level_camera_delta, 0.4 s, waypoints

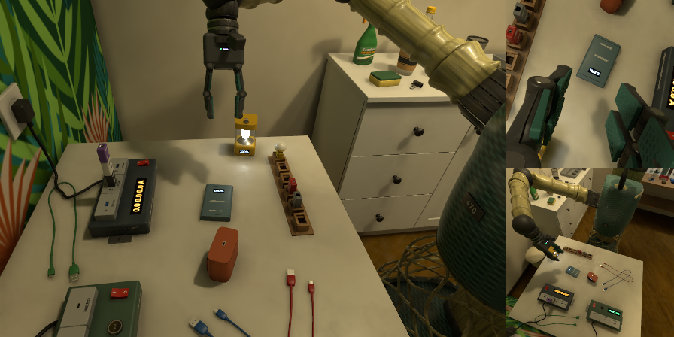R -40 334 607, 5 89 -45, -99 -1 -14, 46. Base. Camera 517, 4 63 78, 100 -6 0

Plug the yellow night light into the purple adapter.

R627542564500499499500 B500500500
